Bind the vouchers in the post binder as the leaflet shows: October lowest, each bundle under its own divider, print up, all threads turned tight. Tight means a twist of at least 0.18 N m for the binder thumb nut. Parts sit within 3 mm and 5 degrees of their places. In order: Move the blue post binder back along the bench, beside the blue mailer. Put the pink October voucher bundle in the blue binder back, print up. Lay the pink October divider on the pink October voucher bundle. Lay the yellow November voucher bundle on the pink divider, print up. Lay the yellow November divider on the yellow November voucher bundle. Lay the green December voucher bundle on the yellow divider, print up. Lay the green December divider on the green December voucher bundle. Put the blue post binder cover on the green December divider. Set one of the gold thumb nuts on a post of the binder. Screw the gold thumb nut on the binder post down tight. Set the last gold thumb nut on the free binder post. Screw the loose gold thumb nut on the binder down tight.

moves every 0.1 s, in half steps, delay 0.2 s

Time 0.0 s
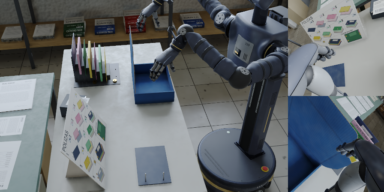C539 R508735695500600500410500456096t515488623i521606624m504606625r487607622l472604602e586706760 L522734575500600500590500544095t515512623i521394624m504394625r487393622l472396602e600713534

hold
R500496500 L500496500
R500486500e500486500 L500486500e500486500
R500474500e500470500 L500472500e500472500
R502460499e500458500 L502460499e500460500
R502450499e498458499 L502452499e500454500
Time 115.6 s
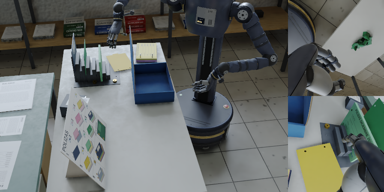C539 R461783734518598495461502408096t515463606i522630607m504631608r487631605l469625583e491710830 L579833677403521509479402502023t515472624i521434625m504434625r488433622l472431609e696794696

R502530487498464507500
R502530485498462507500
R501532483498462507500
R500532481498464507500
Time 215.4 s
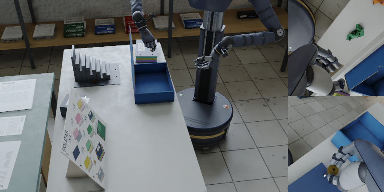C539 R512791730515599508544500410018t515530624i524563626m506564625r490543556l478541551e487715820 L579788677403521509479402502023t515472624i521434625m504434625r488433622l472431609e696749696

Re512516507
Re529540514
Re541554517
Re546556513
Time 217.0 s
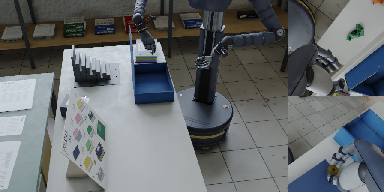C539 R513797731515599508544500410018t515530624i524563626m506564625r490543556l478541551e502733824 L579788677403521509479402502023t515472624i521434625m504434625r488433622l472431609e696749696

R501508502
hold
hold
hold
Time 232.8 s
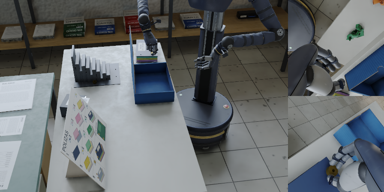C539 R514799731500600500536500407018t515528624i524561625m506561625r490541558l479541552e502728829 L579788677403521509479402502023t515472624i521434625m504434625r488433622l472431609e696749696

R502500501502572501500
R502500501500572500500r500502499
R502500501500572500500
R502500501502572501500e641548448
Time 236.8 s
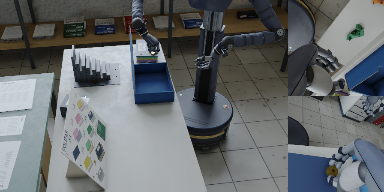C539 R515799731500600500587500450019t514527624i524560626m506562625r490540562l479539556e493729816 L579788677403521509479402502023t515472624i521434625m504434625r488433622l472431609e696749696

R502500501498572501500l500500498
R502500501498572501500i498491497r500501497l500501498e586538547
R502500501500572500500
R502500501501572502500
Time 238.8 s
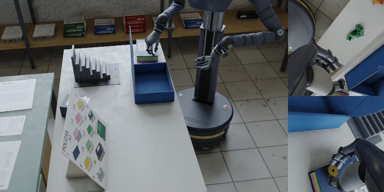C539 R515799732500600501428500431020t515527624i525562626m507562625r490543556l478542551e562754824 L579788677403521509479402502023t515472624i521434625m504434625r488433622l472431609e696749696

R504500501502432499500t500495500i500509500m500507500r500499502l500499501e396466551
R501502502501404498500t500498500i500507500m499506499r500498506l501498505e382458545
R497500503499394498500m499505499r500498506l500499503e379458527
R496498499498392499500m500501500r500498504l501498505e363452509
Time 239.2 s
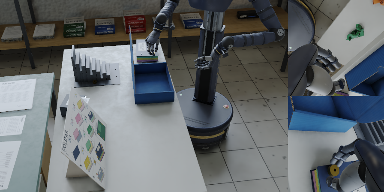C539 R516799732500600501447501415029t515523624i524567626m507568626r490542556l478542551e550750830 L579788677403521509479402502023t515472624i521434625m504434625r488433622l472431609e696749696

R499498496498390499500r500500504l500500503e331436489
R499498496499390498500r500500504e324426466
R496498499499390498500i500499500m500499500l500500502e350438441
R496498499499390498500r500500502
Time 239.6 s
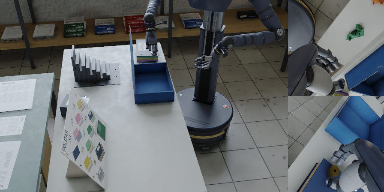C539 R516799732500600501523501403034t515522624i524571626m507572625r490540563l478540556e520740832 L579788677403521509479402502023t515472624i521434625m504434625r488433622l472431609e696749696

R498498499499390498500e424492417
R499498498499390498500t500505500i500493500m500495500l501499501
R500498500499388498500
R498498499499410498500t500505500i500493499m500495500
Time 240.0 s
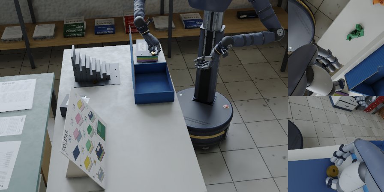C539 R515800732499600501586501449033t515522624i524570626m507571625r490540566l478540558e495731817 L579788677403521509479402502023t515472624i521434625m504434625r488433622l472431609e696749696

R499498498499454498500t499499500i499493500m500495500
R502500499500490500500i500494500m500495500
R502500499500504500500i499500500m500495500
Ri500501499m500495500
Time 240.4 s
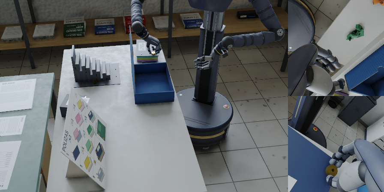C539 R515799732500600500600500507023t516526625i524563626m507565625r490540566l479539559e490735803 L579788677403521509479402502023t515472624i521434625m504434625r488433622l472431609e696749696

R499500498500504500500m500495500
R498500499500518500500t500504499i500496499m500499499
R498500501500546500500t501509498i499494499m499497498r500500498l500500499
R500500500500566500500r500500497l501500497e515484554
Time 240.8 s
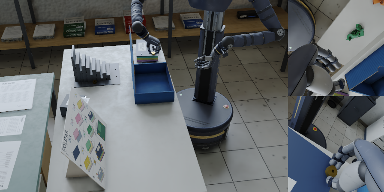C539 R516799732500600500600500505022t515524625i524562625m507560626r490540566l479539559e490735803 L579788677403521509479402502023t515472624i521434625m504434625r488433622l472431609e696749696

R501500502500572500500t501509498i499494498m499496498
R501500502500572500500t502510498i499494498m500495498r500500497l501501497
R500500500501572502500t503512498i499493498r500500497e530486558
R500498500501572502500t504513497m500494497l500500498
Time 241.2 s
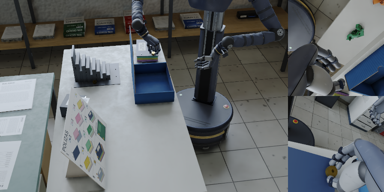C539 R516799732500600500591500458019t513526624i524560625m506560625r490540563l479539557e494731816 L579788677403521509479402502023t515472624i521434625m504434625r488433622l472431609e696749696

R501500502498572501500t503514497i498492498m500493497r500500497l500500498
R503500503498574501500l500500498e570520552
R503500503500574500500r500501497l500501498
R503500503500574500500l500501498
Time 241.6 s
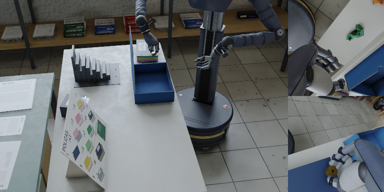C539 R515799731500600500562500421019t514527624i524560626m506560625r490540561l479539554e500730824 L579788677403521509479402502023t515472624i521434625m504434625r488433622l472431609e696749696

R503500503501572502500e629560525
R505500503501572502500t504514497i499491497r500501498l500501499
R505500503502574501500
R504500501502574499500
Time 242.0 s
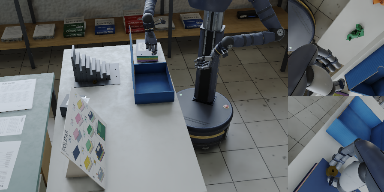C539 R515799732500600500512500401019t513527624i523561626m507561625r490541558l479541552e522739833 L579788677403521509479402502023t515472624i521434625m504434625r488433622l472431609e696749696

R502500501500574500500r499502499e646546457
R504500501501574502500e616532456
R504500501502572501500e587524457
R504500499502558499500e558516463
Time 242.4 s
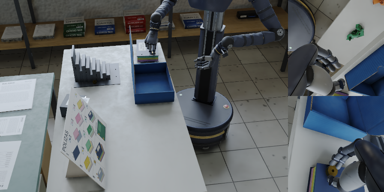C539 R515799732501600500459500409018t514527624i524560626m507561625r490542556l478541551e553751829 L579788677403521509479402502023t515472624i521434625m504434625r488433622l472431609e696749696

R504500499500532500500
hold
hold
hold
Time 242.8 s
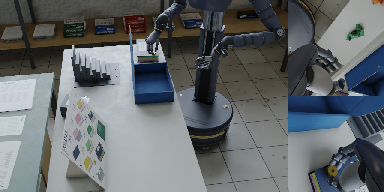C539 R515799732500600500426500433018t514527624i524560626m507561625r490543556l478541551e566754822 L579788677403521509479402502023t515472624i521434625m504434625r488433622l472431609e696749696

R503500497502498499500t502507498i499495498m500496498e483502505
R503500497502496499500t500501500i500499500m500499500e470500511
R506500498502494499500t500499500i500502500m500501500e469496514
R506500500500488500500t500498500i500503500m500503500e463490522
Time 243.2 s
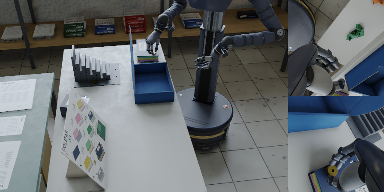C539 R515799732500600500426500433019t514527624i524560626m507561625r490543556l478541551e565754823 L579788677403521509479402502023t515472624i521434625m504434625r488433622l472431609e696749696

R506500500500456500500t500497500i500504500m500504500
R504500499500424500500t500493500i500509500m500509500r500499502l500500502
R498500501500410500500t501497500m500508499r500498504
R496500501499408498500t501500500r501497505l501498505
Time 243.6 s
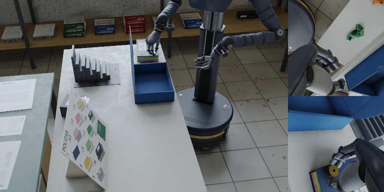C539 R516799732500600501437500422025t514525624i524564626m507565626r490543556l478541551e553751828 L579788677403521509479402502023t515472624i521434625m504434625r488433622l472431609e696749696

R498502501501408498500i499501500m500501500r500499506l500499503e327410496
R501500498499408498500l501497504e351416470
R503498497498408499500r500501503l501499503e349404444
R499498498500408500500r500500502e357402423
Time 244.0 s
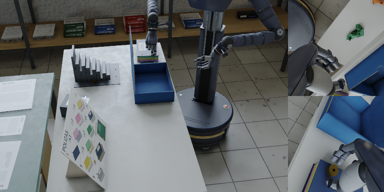C539 R516800732499600501499501400035t515522624i524571626m507572625r490540561l478540555e515734834 L579788677403521509479402502023t515472624i521434625m504434625r488433622l472431609e696749696

R494498500500410500500r500500502e401436422
R492498500499410498500l500500501
R498498501499408498500l500500501
R502498499499406498500t500501500i500497500m500498500
